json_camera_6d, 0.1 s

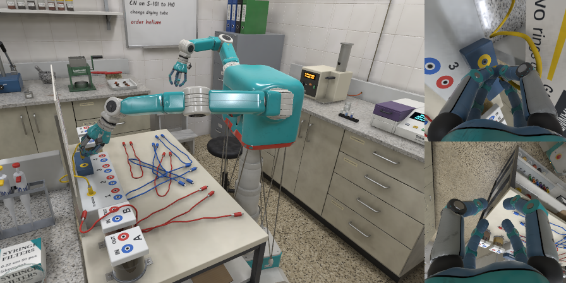R -211 -338 1590, -32 88 35, 24 43 -87, 34, tips 0 -24 124, 24 0 123, 0 24 123, -24 0 123. L -465 45 1001, -62 77 18, -35 -7 -93, 2, tips 0 9 120, 1 0 121, 0 -6 122, -18 0 123. Base. Camera 649, 4 -90 -44
{"right": {"position": [-0.211, -0.338, 1.590], "rotation": [0.917, 0.194, 0.349, 0.240, 0.432, -0.869], "gripper": 0.034, "thumb": [0.000, -0.024, 0.124], "index": [0.024, 0.000, 0.123], "middle": [0.000, 0.024, 0.123], "ring": [-0.024, 0.000, 0.123]}, "left": {"position": [-0.465, 0.045, 1.001], "rotation": [0.705, 0.638, -0.310, -0.350, -0.067, -0.934], "gripper": 0.002, "thumb": [0.000, 0.009, 0.120], "index": [0.001, 0.000, 0.121], "middle": [0.000, -0.006, 0.122], "ring": [-0.018, 0.000, 0.123]}, "base": [0.000, 0.000, 0.000]}

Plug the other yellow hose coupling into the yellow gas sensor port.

{"right": {"position": [-0.211, -0.339, 1.590], "rotation": [0.916, 0.195, 0.350, 0.240, 0.432, -0.869], "gripper": 0.034, "thumb": [0.000, -0.024, 0.124], "index": [0.024, 0.000, 0.124], "middle": [0.000, 0.024, 0.123], "ring": [-0.024, 0.000, 0.124]}, "left": {"position": [-0.466, 0.044, 1.001], "rotation": [0.701, 0.644, -0.307, -0.347, -0.068, -0.935], "gripper": 0.000, "thumb": [0.000, -0.012, 0.104], "index": [-0.031, 0.000, 0.087], "middle": [0.000, 0.029, 0.088], "ring": [0.020, 0.000, 0.093]}, "base": [0.000, 0.000, 0.000]}
